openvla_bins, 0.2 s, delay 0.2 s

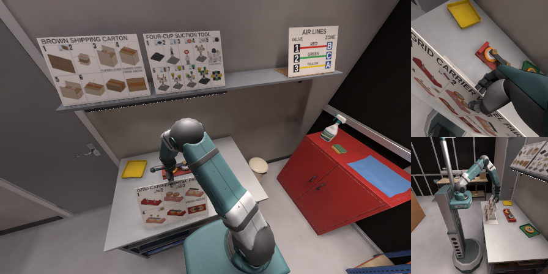R -209 282 838, 12 98 19, -23 -15 96, 29, tips 15 25 125, 21 69 125, 5 69 126. Base. Camera 1041, 0 -72 -69

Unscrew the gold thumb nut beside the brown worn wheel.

125 104 121 129 128 128 77 128 128 128 128 128 128 128 128 128 128 128 128
